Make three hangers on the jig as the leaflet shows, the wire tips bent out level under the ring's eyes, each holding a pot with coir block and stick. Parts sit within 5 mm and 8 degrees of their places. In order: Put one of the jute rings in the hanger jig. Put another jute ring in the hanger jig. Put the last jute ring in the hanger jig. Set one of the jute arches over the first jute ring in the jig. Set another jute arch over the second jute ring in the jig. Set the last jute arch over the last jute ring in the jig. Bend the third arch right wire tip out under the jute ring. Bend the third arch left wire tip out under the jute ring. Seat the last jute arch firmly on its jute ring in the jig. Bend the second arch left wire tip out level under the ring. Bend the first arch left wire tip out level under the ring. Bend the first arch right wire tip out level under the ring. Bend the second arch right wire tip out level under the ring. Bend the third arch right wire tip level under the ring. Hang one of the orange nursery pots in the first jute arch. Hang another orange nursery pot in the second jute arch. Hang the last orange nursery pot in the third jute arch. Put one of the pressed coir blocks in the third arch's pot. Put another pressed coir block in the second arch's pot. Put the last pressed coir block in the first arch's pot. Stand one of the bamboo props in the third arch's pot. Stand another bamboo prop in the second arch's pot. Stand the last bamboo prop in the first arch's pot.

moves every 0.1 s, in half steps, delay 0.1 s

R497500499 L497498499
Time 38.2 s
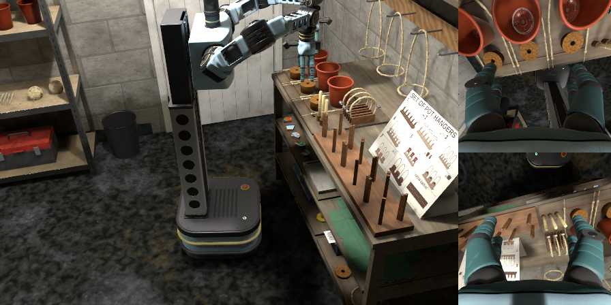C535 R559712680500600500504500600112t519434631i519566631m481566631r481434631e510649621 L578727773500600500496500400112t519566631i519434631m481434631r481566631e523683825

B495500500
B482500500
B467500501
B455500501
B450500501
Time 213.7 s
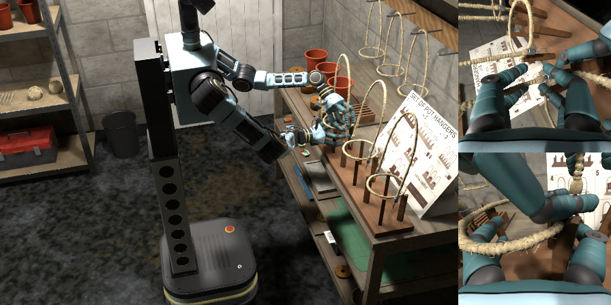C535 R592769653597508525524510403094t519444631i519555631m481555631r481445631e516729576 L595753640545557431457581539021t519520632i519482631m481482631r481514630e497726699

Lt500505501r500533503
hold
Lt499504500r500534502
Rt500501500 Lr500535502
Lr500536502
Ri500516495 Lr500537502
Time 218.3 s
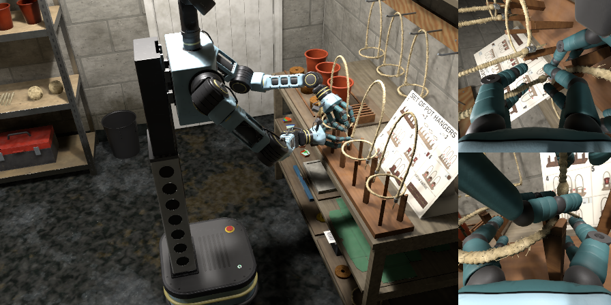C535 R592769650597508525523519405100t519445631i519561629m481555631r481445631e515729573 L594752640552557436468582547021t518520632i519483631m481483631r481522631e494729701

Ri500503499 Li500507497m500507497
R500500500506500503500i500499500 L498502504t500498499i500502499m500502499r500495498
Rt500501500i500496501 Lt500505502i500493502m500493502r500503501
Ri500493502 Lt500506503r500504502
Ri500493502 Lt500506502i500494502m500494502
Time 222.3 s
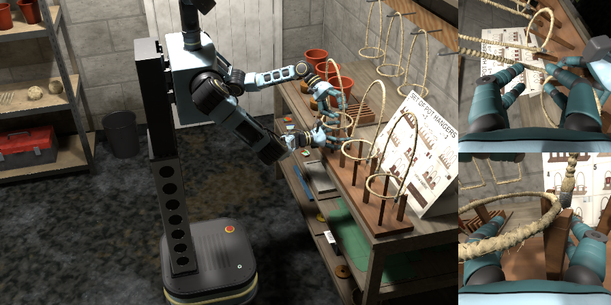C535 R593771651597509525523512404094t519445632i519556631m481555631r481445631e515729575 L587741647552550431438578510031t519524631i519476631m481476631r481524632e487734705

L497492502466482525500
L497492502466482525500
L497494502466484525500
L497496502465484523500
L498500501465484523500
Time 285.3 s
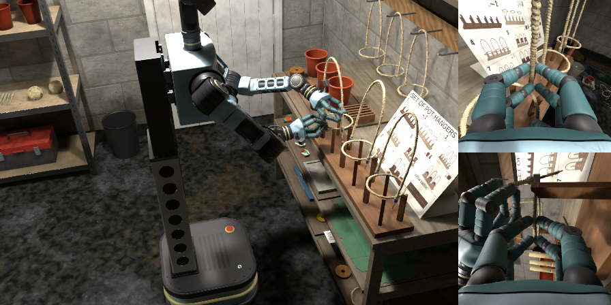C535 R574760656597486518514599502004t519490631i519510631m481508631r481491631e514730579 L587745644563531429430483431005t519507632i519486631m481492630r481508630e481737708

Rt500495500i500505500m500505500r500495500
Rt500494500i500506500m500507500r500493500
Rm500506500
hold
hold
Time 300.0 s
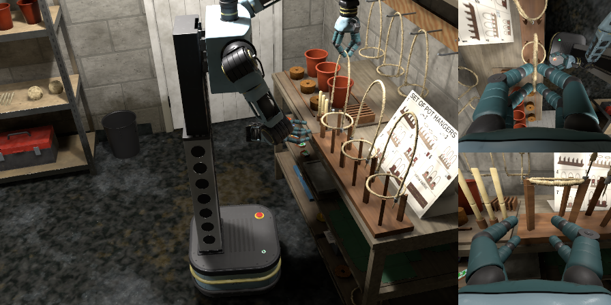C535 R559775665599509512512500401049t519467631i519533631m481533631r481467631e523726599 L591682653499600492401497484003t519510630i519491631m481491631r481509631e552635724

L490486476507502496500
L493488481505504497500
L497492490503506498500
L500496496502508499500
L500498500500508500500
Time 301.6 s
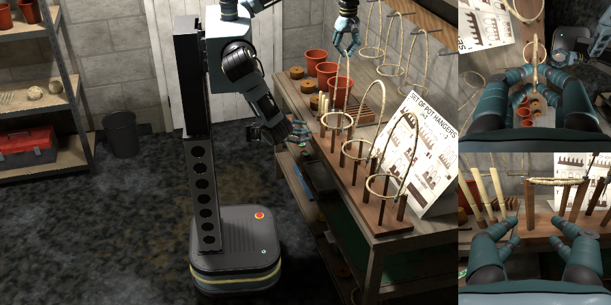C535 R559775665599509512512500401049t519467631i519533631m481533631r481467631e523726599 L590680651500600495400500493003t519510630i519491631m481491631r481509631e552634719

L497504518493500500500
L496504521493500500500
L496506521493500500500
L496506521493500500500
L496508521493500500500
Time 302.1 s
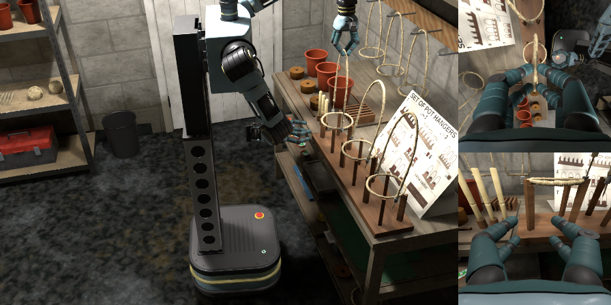C535 R559775665599509512512500401049t519467631i519533631m481533631r481467631e523726599 L590682654501599490400500493003t519510630i519491631m481491631r481509631e551634726

L496510521493500500500
L494514522493500500500
L494516522493500500500
L496520521493500500500
L497522518493500500500
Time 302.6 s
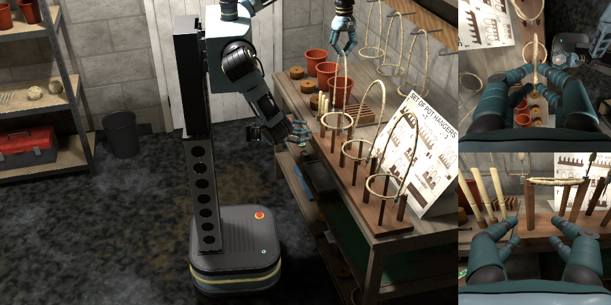C535 R559775665599509512512500401049t519467631i519533631m481533631r481467631e523726599 L589684658501599485400500493003t519510630i519491631m481491631r481509631e551636732

L498526513
L497526506
L498520501500496500500
L497512499500494500500
L497504499500492500500
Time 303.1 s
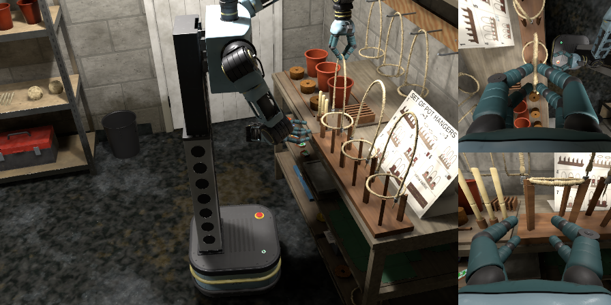C535 R559775665599509512512500401049t519467631i519533631m481533631r481467631e523726599 L589689660501599483400500491003t519510630i519491631m481491631r481509631e551638736

L497502499500492500500
L497500499500490500500
L496500498500490500500
L496500498500490500500e496492498
L496500498500492500500
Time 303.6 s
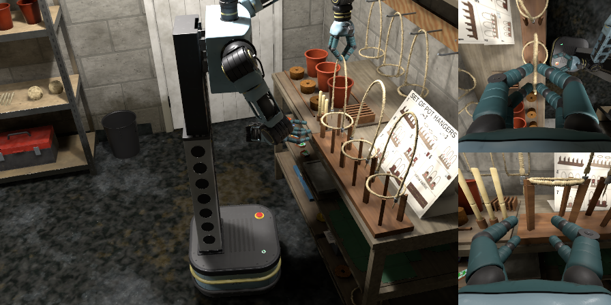C535 R558775665599509512512500401049t519467631i519533631m481533631r481467631e523726599 L589690660502598483401500485003t519510630i519491631m481491631r481509631e551638736

L497500499500492500500
L497500499500492500500
L497504499
L497506499
hold
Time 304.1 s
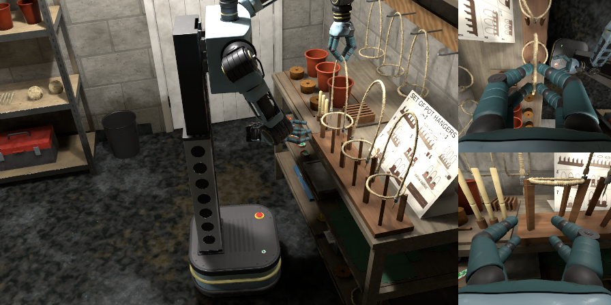C535 R559775665599509512512500401049t519467631i519533631m481533631r481467631e523726599 L589690660503599483402500480003t519510630i519491631m481491631r481509631e550637736

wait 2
Lt500499500i500501500m500503499r500497499
Lt500500501i500499500m500499500r500501500
Lt500502500i500498500m500498500r500502500
Lt500504500i500496500m500496500r500504500
Li500497500m500497500
Lt500501500i500496500m500496500r500503500
Lt500501500r500502500
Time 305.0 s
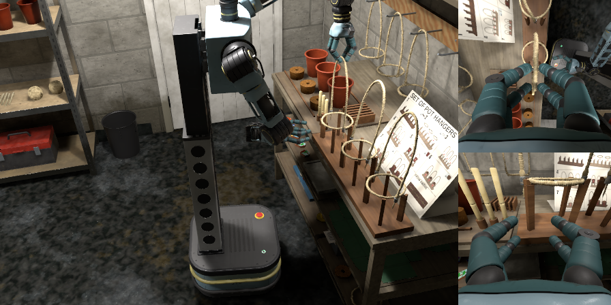C535 R559775665599509512512500401049t519467631i519533631m481533631r481467631e523726599 L589691660503598483402500480010t519514631i519488631m481487631r481513631e550638736

hold
Lr500501500
hold
L499506498503500501500
L499516494510500501500
L499526491515500503500
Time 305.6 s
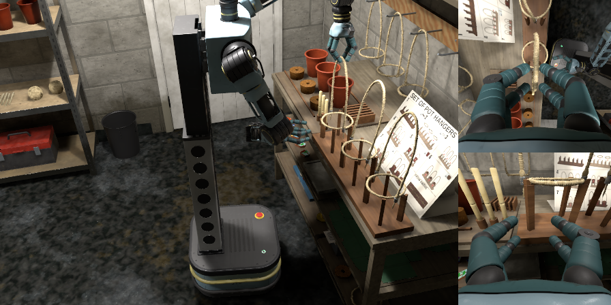C535 R558775665599509512512500401049t519467631i519533631m481533631r481467631e523726599 L589691660503599484402500480013t519515631i519485631m481485631r481515631e551638735

L498532489518500503500
L498536489518500503500
L498538489518500503500
L498540492515500503500
L499542494512500500500
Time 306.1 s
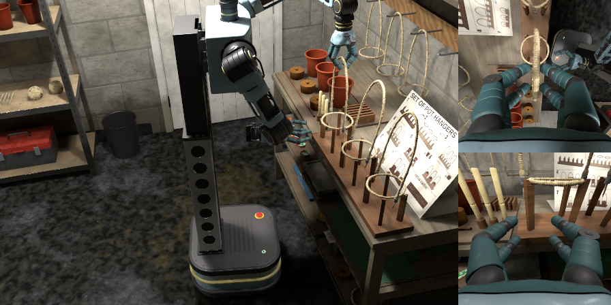C535 R559775665599509512512500401049t519467631i519533631m481533631r481467631e523726599 L589698658500600496402500480013t519515631i519485631m481485631r481515631e553639727

L498542497
L497538499
L497530499e504508495
L498522501500500500500
L498516501
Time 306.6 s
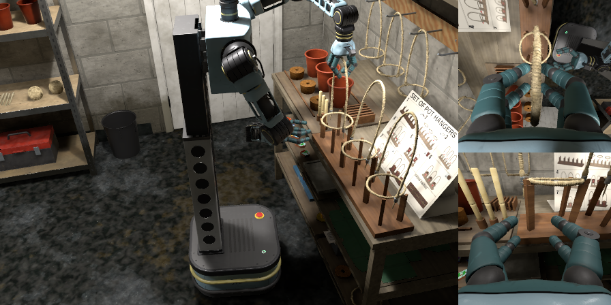C535 R559775665599509512512500401049t519467631i519533631m481533631r481467631e523726599 L590706658500600500402500480013t519515631i519485631m481485631r481515631e554642725

L497512499
L498512501
L498510501
L498508501
hold
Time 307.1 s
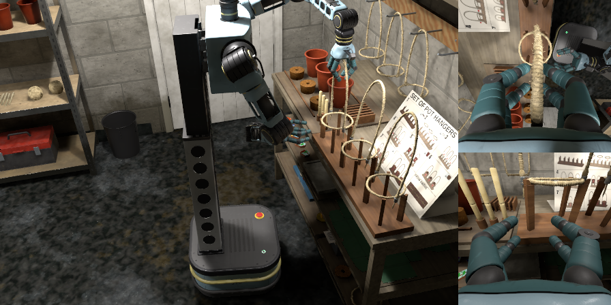C535 R558775665599509512512500401049t519467631i519533631m481533631r481467631e523726599 L590709658500600500402500480013t519515631i519485631m481485631r481515631e555643725

L497502499
hold
hold
R517496506500502500500 L497502499
R537492511500506500500 L497506499
R553488515500508500500 L498508501
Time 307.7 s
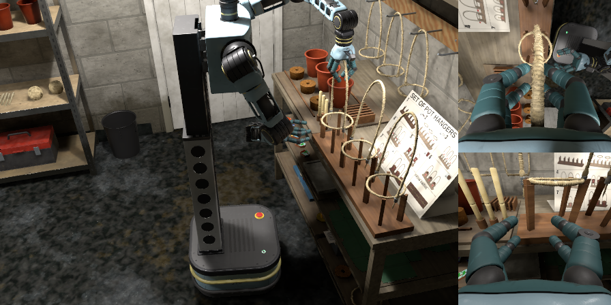C535 R559774665599509512512500401049t519467631i519533631m481533631r481467631e523726599 L590710658500600500402500480013t519515631i519485631m481485631r481515631e555643725

R560486516500510500500 L498510501
R561486517500510500500 L498510501
R561488513500508500500 L497510499
R552492506
R545496497 L497506499
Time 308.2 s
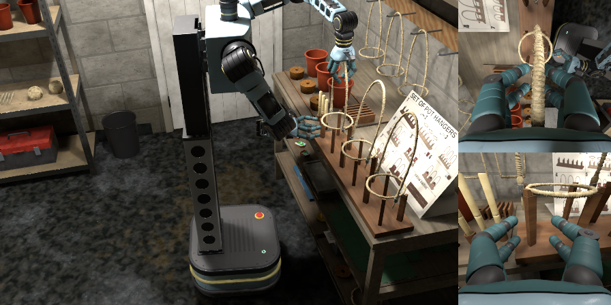C535 R572772669600508505505500400049t519467631i519533631m481533631r481467631e526724604 L590711658500600500402500480013t519515631i519485631m481485631r481515631e555644725

R536498490
R531500486
R529502485
R527502487
R526502489
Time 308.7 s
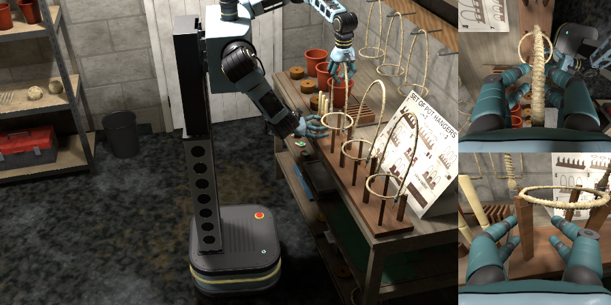C535 R579772667600509504505500400049t519467631i519533631m481533631r481467631e528723603 L590712658500600500402500480013t519515631i519485631m481485631r481515631e555644725

R526502489500502500500
R523502489
R522500490
R521500492
R519500493
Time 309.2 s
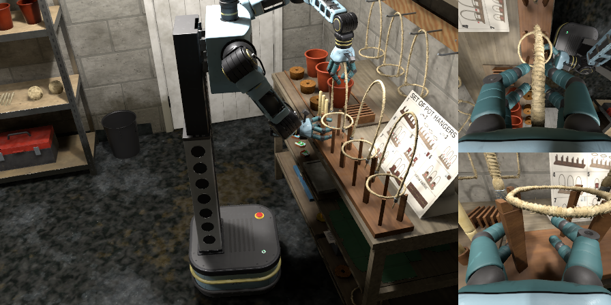C535 R585773664600509504504500400049t519467631i519533631m481533631r481467631e530722601 L589712658500600500402500480013t519515631i519485631m481485631r481515631e555644725

R514500496
hold
hold
hold
hold
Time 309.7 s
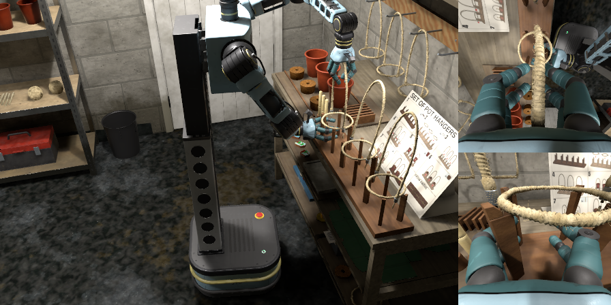C535 R588773664600509504504500400049t519467631i519533631m481533631r481467631e531721601 L589712658500600500402500480013t519515631i519485631m481485631r481515631e555644725

L498496501
L498494501
L497490499
L497488499
L497488499
L497486499
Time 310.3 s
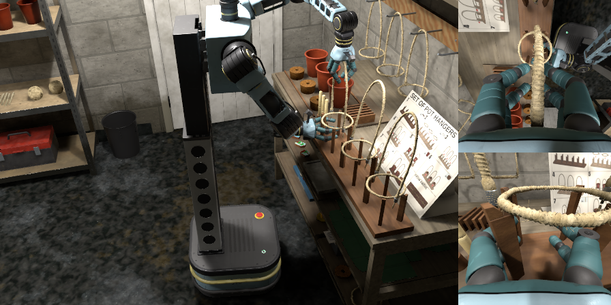C535 R588773664600509504504500400049t519467631i519533631m481533631r481467631e531721601 L590710658500600500402500480013t519515631i519485631m481485631r481515631e555643725

L497482499
L498474501500502500500
L498462501
L497454499500504500500
L497448499500504500500e492478495
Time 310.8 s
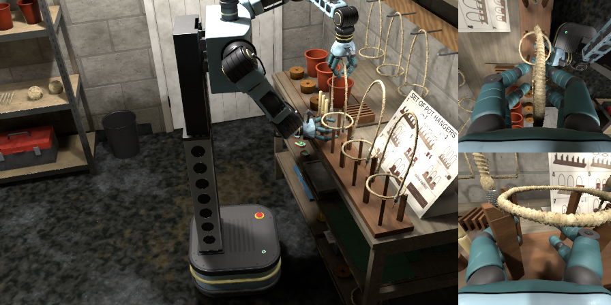C535 R588773664600509504504500400049t519467631i519533631m481533631r481467631e531721601 L590705658500600500402500481013t519515631i519485631m481485631r481515631e554642726

L497446499500504500500e491476493
L497448499500504500500
L497454499
L497462499
L498468501
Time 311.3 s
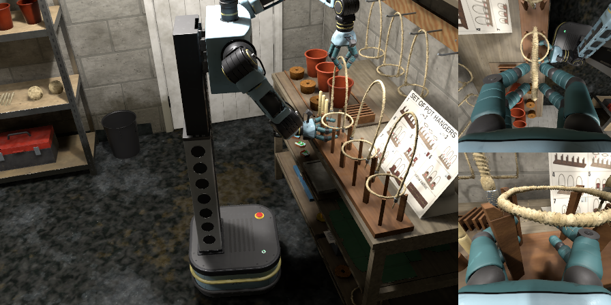C535 R588773664600509504504500400049t519467631i519533631m481533631r481467631e531722601 L589695658500600500401500483013t519515631i519485631m481485631r481515631e553637725

L498470501
L497472499
L497480499
hold
hold
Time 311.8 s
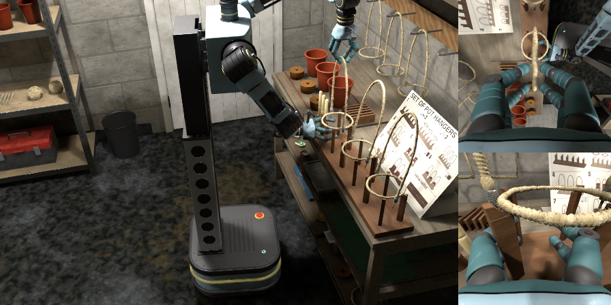C535 R588773664600509504504500400049t519467631i519533631m481533631r481467631e531722601 L589690658500600500401500484013t519515631i519485631m481485631r481515631e552636725

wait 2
Lt500496500i500505500m500505500r500495500
hold
L497500502t500496500m500505500r500495500
Lt500496500i500505500m500505500r500495500
Lt500496500i500505500m500505500r500495500
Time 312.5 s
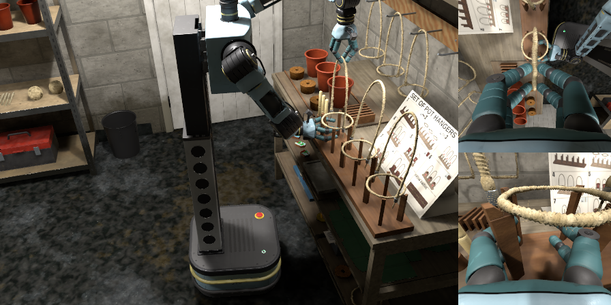C535 R588773664600509504504500400049t519467631i519533631m481533631r481467631e531722601 L590690658500600500401500484005t519511631i519490631m481489631r481511631e552635725

Lt499500500i500501499m500502499r500498499
Lt500491495i500516491m500517491r500483491
Lt500481489i500529481m500530480r500470480
Lt500476484i500535473m500537472r500463471
Lt500482490i500527482m500530479r500469479
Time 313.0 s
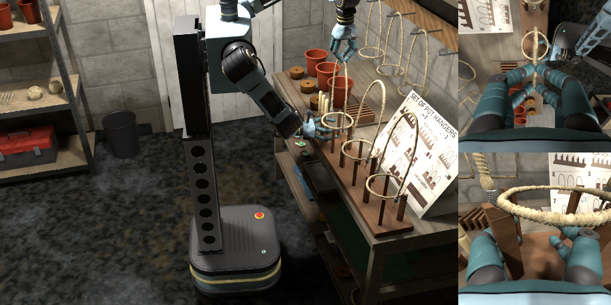C535 R588773664600509504504500400049t519467631i519533631m481533631r481467631e531722601 L590689658500600500401500483000t519505628i519497628m481496628r481504629e552635725

Lm500526482r500473481
Lt500484490i500526481m500527480r500472480
Lt500501503i500499503m500500503r500500502
hold
Lt500499502
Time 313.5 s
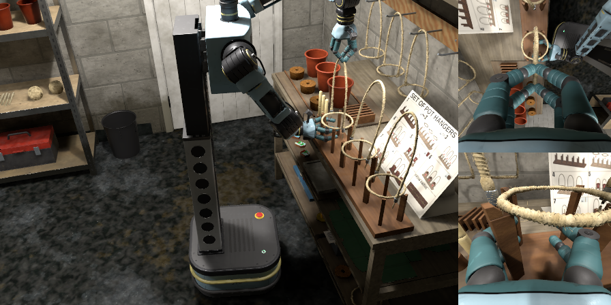C535 R588773664600509504504500400049t519467631i519533631m481533631r481467631e531722601 L589690658500600500401500483000t519507630i519495630m481494631r481506631e552635725

Lt500496498i500507497m500507496r500493497
Li500507496m500508495r500493496
Lt500494498i500509496m500510496r500490496
Lt500494498r500491496
R497502499 Lm500510496
R498504501
R497506502 L498500501
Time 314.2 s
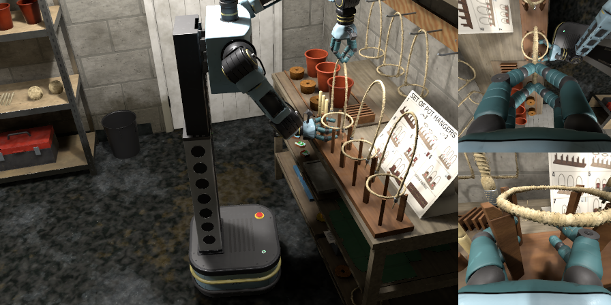C535 R588773664600509504504500400049t519467631i519533631m481533631r481467631e531722601 L589690658500600500401500483000t519506631i519494631m481494632r481506631e552635725

R498506504t500497500i500503500m500503500r500497500 L498500504
R498504501498498501500
R500500500496498500500t500495500i500505500m500505500r500495500
R502498499495498499500t500495500 L497500502
R502498499495498499500t500492500i500505500m500505500r500495500
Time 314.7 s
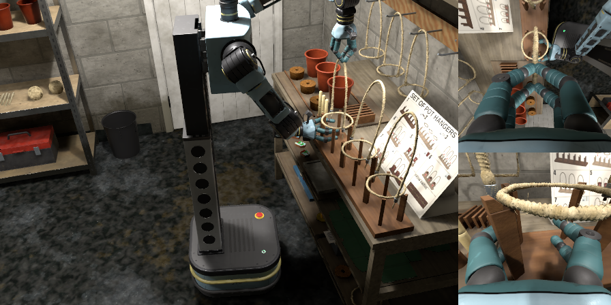C535 R588774664600509504504499400056t519464631i519536631m481536631r481464631e530722602 L589690659500600500401500483000t519506631i519495631m481494632r481506631e552635725

R502498499493498500500
R502498499493498500500t500491499i500505500m500505500r500495500
R501496502493498500500t500491499
R502496503493498500500t500489499i500505500m500505500r500495500
Rt500489499r500496500
